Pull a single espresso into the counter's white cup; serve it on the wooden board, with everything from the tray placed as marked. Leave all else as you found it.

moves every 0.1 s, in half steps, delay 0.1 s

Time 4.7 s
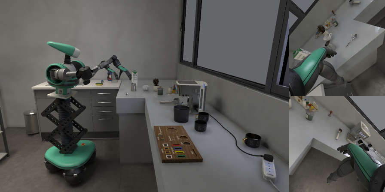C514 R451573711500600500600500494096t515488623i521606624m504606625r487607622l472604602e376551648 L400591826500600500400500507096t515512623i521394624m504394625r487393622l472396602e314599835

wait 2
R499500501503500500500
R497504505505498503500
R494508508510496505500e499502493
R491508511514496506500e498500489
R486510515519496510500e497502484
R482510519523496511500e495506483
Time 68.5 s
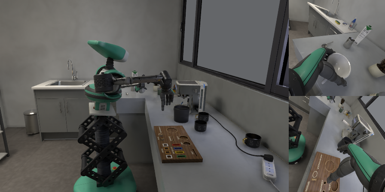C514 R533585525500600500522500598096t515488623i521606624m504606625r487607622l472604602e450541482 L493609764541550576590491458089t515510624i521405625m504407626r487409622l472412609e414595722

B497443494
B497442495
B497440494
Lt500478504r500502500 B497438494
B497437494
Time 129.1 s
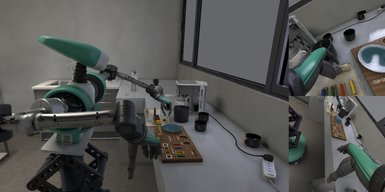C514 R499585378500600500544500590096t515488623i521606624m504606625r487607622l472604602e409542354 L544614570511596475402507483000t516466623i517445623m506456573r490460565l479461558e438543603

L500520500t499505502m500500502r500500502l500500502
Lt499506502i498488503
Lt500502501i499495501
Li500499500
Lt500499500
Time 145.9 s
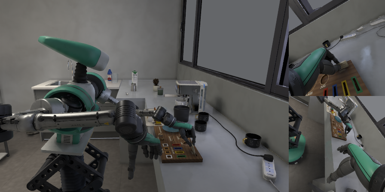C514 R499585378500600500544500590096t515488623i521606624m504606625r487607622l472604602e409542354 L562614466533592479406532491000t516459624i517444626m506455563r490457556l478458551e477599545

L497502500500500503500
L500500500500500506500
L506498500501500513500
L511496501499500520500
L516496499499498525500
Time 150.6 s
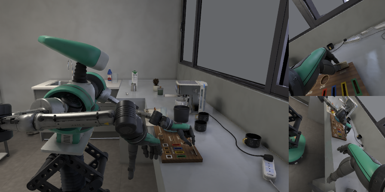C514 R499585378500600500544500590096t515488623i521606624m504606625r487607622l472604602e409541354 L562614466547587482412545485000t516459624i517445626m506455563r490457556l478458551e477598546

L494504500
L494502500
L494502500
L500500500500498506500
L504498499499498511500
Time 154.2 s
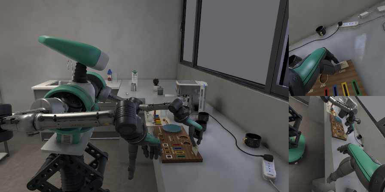C514 R499585378500600500544500590096t515488623i521606624m504606625r487607622l472604602e409541354 L567615467499597474402494482000t516459625i517445625m506455563r490457556l478458551e484588534

L500490500
L499482501500500497500
L494482500501500489500
L489492499504500480500
L485498498506500471500
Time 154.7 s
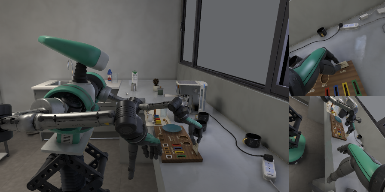C514 R499585378500600500544500590096t515488623i521606624m504606625r487607622l472604602e409541354 L567612467502597475402497482000t516459625i517445625m506455563r490457556l478458551e484588535

L483500499506502465500
L482502498506502462500
L482504498506502462500
L483504496506500465500
L485502498506500471500e488514519
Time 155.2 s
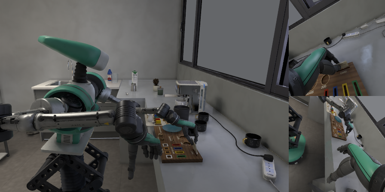C514 R499585378500600500544500590096t515488623i521606624m504606625r487607622l472604602e409541354 L564612467534592481406531484000t516459625i517445625m506455563r490457556l478458551e479597543

L489500497504502480500
L494500500502502487500
hold
L497500500500500497500
hold
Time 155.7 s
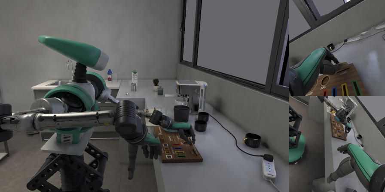C514 R499585378500600500544500590096t515488623i521606624m504606625r487607622l472604602e409541354 L563612466546587483411544485000t516459625i517445625m506455563r490457556l478458551e478598545

hold
hold
L501502501500500506500
L503504500498502513500
L504502502496502520500
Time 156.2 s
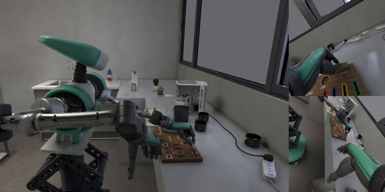C514 R499585378500600500544500590096t515488623i521606624m504606625r487607622l472604602e409541354 L562613466544588483411542485000t516459625i517445625m506455563r490457556l478458551e478598545

L503504500496502522500
L500502500498502515500
L497502500500502508500
L497502503
L496504501
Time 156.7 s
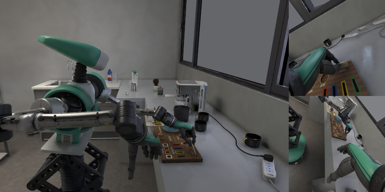C514 R499585378500600500544500590096t515488623i521606624m504606625r487607622l472604602e409541354 L562614466532593480405530486000t516459625i517445625m506455563r490457556l478458551e479597544

L494504500
L494502500499500501500
L499500501500500506500
L504498502499500511500
L510496499499498517500
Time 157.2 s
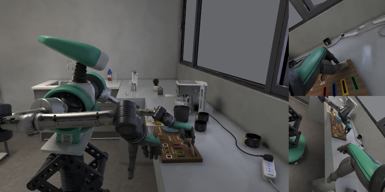C514 R499585378500600500544500590096t515488623i521606624m504606625r487607622l472604602e409541354 L561615466529593480405527486000t516459625i517445625m506455563r490457556l478458551e479596544

L513494499499498523500
L516494499499498525500
L516494499499498525500
L514496501499498525500
L514496501499498525500
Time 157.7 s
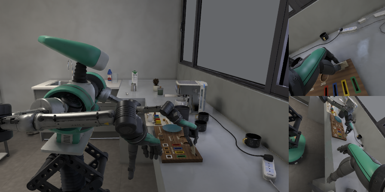C514 R499585378500600500544500590096t515488623i521606624m504606625r487607622l472604602e409541354 L564614466512597479402509484000t516459625i517445625m506455563r490457556l478458551e482592538

L516498499499498525500
L516498499497500524500e516464473
L514502498499500523500e517458477
L514502501497498521500e517456480
L511504503496498517500e511468488
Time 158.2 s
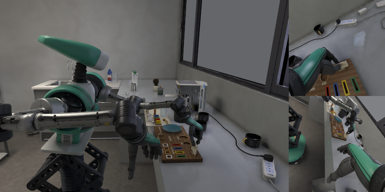C514 R499585378500600500544500590096t515488623i521606624m504606625r487607622l472604602e409541354 L567614465488597477403484484000t516459625i517445625m506455563r490457556l478458551e487581530

L507504505495498510500e504482499
L503508506493500504500e501498513
L500508508490500501500e497506521
L500510506e496508517
L500500500500500500500e500500497
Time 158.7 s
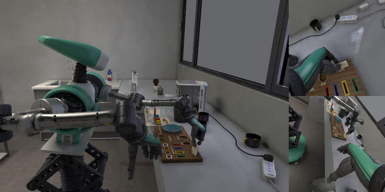C514 R499585378500600500544500590096t515488623i521606624m504606625r487607622l472604602e409542354 L568615466482594471404477485000t516459625i517445625m506455563r490457556l478458551e488579531

L500498500
Lt501490496i501508497
hold
hold
hold
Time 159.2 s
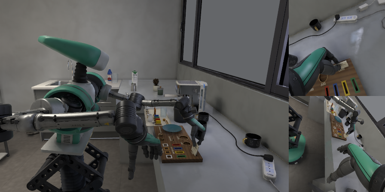C514 R499585378500600500544500590096t515488623i521606624m504606625r487607622l472604602e409541354 L568615466482594471404477485000t516459624i517445625m506455563r490457556l478458551e488580531

L500500503497500500500
L500502503
L500506503
L499508499
L499508499
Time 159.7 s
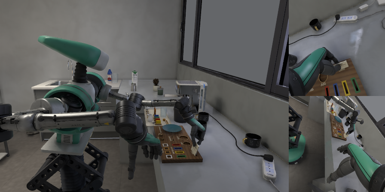C514 R499585378500600500544500590096t515488623i521606624m504606625r487607622l472604602e409541354 L568615467482594470404477485000t516459624i517445625m506455563r490457556l478458551e488580532

L500498500
L500498500
hold
hold
hold
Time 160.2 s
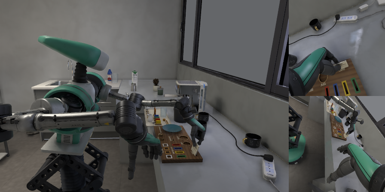C514 R499585378500600500544500590096t515488623i521606624m504606625r487607622l472604602e409541354 L568615467482594470404477485000t516459624i517445625m506455563r490457556l478458551e488580531

hold
L499488499
L497480500500500497500
L494480500502500490500
L489488499504500480500
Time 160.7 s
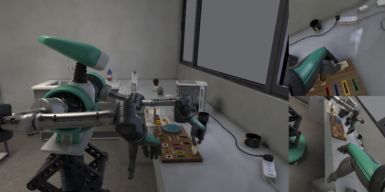C514 R499585378500600500544500590096t515488623i521606624m504606625r487607622l472604602e409541354 L568613466484594470404478485000t516459624i517445625m506455563r490457556l478458551e488580533

L483496496506500471500
L482500498506502465500
L480500496508502461500
L479500497508502461500
L480502496506502465500
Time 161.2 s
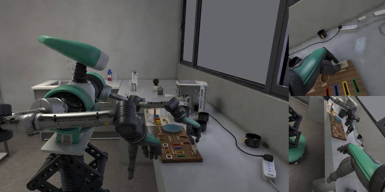C514 R499585378500600500544500590096t515488623i521606624m504606625r487607622l472604602e409541354 L565612466512596476402508485000t516459624i517445625m506455563r490457556l478458551e484588542

L485502498505502469500
L487502498504500478500e492510518
L492502500504500486500
L496500498502500493500
hold
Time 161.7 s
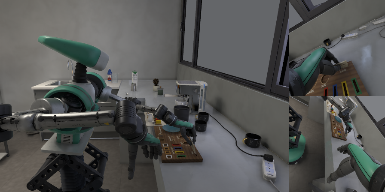C514 R499585378500600500544500590096t515488623i521606624m504606625r487607622l472604602e409541354 L562612466532593480406530486000t516459624i517445625m506455563r490457556l478458551e482591546

hold
hold
L500500503500500497500
L499502501500500492500
L499504501502500485500
L496506501504502480500
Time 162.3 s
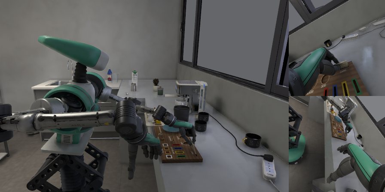C514 R499585378500600500544500590096t515488623i521606624m504606625r487607622l472604602e409541354 L562613466536591480407534486000t516459624i517445625m506455563r490457556l478458551e481592547

L496506501504502480500
L496506501502502487500
L496506501500500494500
L494504500
L493502498
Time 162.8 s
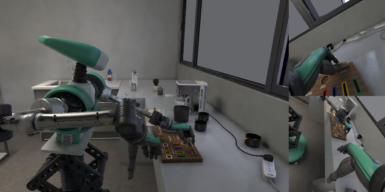C514 R499585378500600500544500590096t515488623i521606624m504606625r487607622l472604602e409541354 L562614467546587482411544488000t516459624i517445625m506455563r490457556l478458551e480594549

L493502498
L496502501500500503500
L501500501500500508500
L507496502499500514500
L513494499499498520500
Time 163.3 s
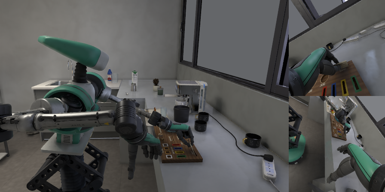C514 R499585378500600500544500590096t515488623i521606624m504606625r487607622l472604602e409541354 L561615466544588482410542488000t516459624i517445625m506455563r490457556l478458551e479594549

L514494501497498524500
L516494499499498525500e517474483
L514494501499498525500
L516494499499498525500
L516496499499500525500
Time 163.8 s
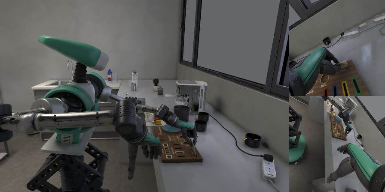C514 R499585378500600500544500590096t515488623i521606624m504606625r487607622l472604602e409541354 L564614466525595481404523486000t516459624i517445625m506455563r490457556l478458551e483589544

L516498499499500525500
L514498501499498523500
L513500499499498523500
L511502501498498518500
L508504503495498512500
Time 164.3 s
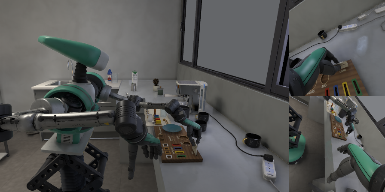C514 R499585378500600500544500590096t515488623i521606624m504606625r487607622l472604602e409541354 L567614466502598479401499485000t516459624i517445625m506455563r490457556l478458551e486583536

L504506504493500507500
L502508509491500502500
L501510507492500500500
L500510503494500500500
L499510501
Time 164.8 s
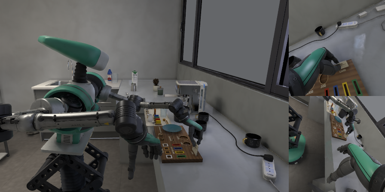C514 R499585378500600500544500590096t515488623i521606624m504606625r487607622l472604602e409541354 L567615467498596474401494485000t516459624i517445625m506455563r490457556l478458551e486585537

L500498500
L500498500
hold
hold
hold
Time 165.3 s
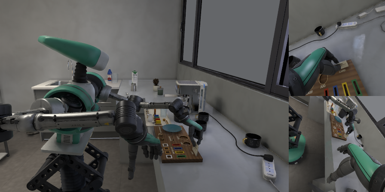C514 R499585378500600500544500590096t515488623i521606624m504606625r487607622l472604602e409541354 L567615467498596473401493485000t516459624i517445625m506455563r490457556l478458551e486585537

hold
hold
L500504500
L499506501
L499508501
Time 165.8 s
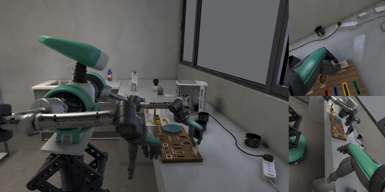C514 R499585378500600500544500590096t515488623i521606624m504606625r487607622l472604602e409541354 L567615467498596473401494485000t516459624i517445625m506455563r490457556l478458551e486585537

L500500500
hold
hold
hold
hold
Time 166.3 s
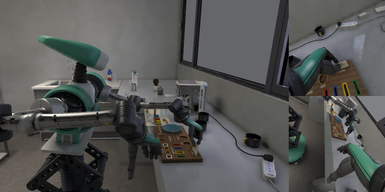C514 R499585378500600500544500590096t515488623i521606624m504606625r487607622l472604602e409541354 L567615467498596473401494485000t516459624i517445625m506455563r490457556l478458551e486585537

hold
L499490501
L499480501501500499500
L496480498502500490500
L490488498504500480500
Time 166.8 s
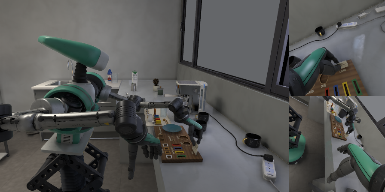C514 R499585378500600500544500590096t515488623i521606624m504606625r487607622l472604602e409541354 L567613467499596473401494485000t516459624i517445625m506455563r490457556l478458551e486584538

L485496498506502471500
L482500498508502464500
L482502498508502461500
L482502498506502462500
L483502496506502465500
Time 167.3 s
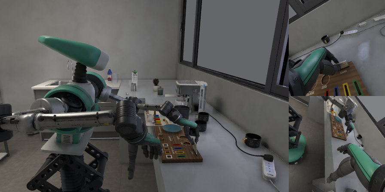C514 R499585378500600500544500590096t515488623i521606624m504606625r487607622l472604602e409541354 L565612467527594479404524486000t516459624i517445625m506455563r490457556l478458551e482591545

L483504496505500469500e488516519
L487502498503500476500
L493500498502502485500
L497500500
hold
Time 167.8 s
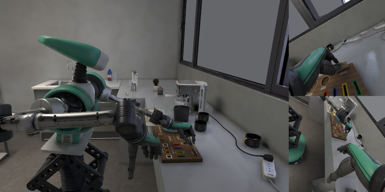C514 R499585378500600500544500590096t515488623i521606624m504606625r487607622l472604602e409541354 L562612466546587482411545488000t516459624i517445625m506455563r490457556l478458551e480594549

hold
hold
L500500500500498497500
L500502500500498492500
L497506500501500486500
L494508500502500482500
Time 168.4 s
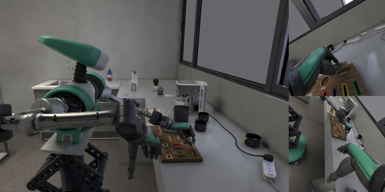C514 R499585378500600500544500590096t515488623i521606624m504606625r487607622l472604602e409541354 L563613466550585482413548488000t516459624i517445625m506455563r490457556l478458551e479595549

L494508500502500482500
L496506498
L496504498
L494504500
L493504501
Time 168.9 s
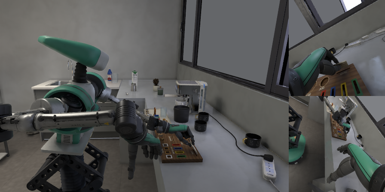C514 R499585378500600500544500590096t515488623i521606624m504606625r487607622l472604602e409541354 L562614466558580483418557488000t516459624i517445625m506455563r490457556l478458551e478597549

L493504501
L497502500500500503500
L503498500500498508500
L508494500499498514500t500491497i501510496
L511492501499498523500
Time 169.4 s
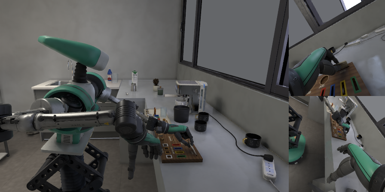C514 R499585378500600500544500590096t515488623i521606624m504606625r487607622l472604602e409541354 L561615466555582483416553488000t516459624i516445625m506455563r490457556l478458551e478597549

L514492501499498525500e516476488
L514494501499498525500
L514494501499498525500
L514496498499500525500
L516496499497500524500
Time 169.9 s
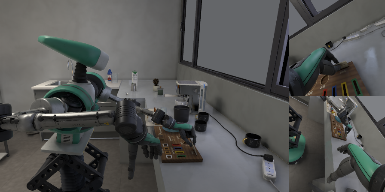C514 R499585378500600500544500590096t515488623i521606624m504606625r487607622l472604602e409541354 L564614466535592483407533486000t515459624i516445625m506455563r490457556l478458551e482591544

L516496499497498524500
L514498501499498523500
L513500499499498523500
L511502501498498518500
L508502503495500512500
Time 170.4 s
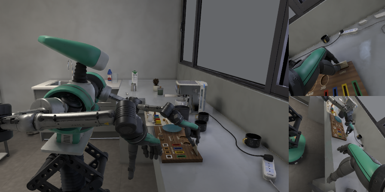C514 R499585378500600500544500590096t515488623i521606624m504606625r487607622l472604602e409541354 L567614466516597481402513485000t515459624i516445625m506455563r490457556l478458551e485587539

L505506506493500507500
L501508507491500502500
L500510506492500500500
L500510503
L500510503
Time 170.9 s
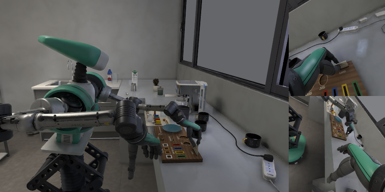C514 R499585378500600500544500590096t515488623i521606624m504606625r487607622l472604602e409541354 L567615467512596475402508484000t515459624i516445625m506455563r490457556l478458551e484589540

L500498500
hold
hold
hold
hold
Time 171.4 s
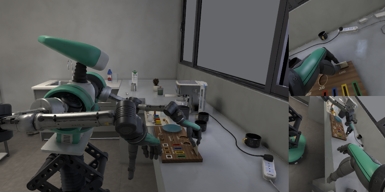C514 R499585378500600500544500590096t515488623i521606624m504606625r487607622l472604602e409541354 L567615466512596475402508484000t515460624i516446625m506455563r490457556l478458551e484589540

hold
L500502500
L501504501t502490497i502508498
L499506501
L499508501
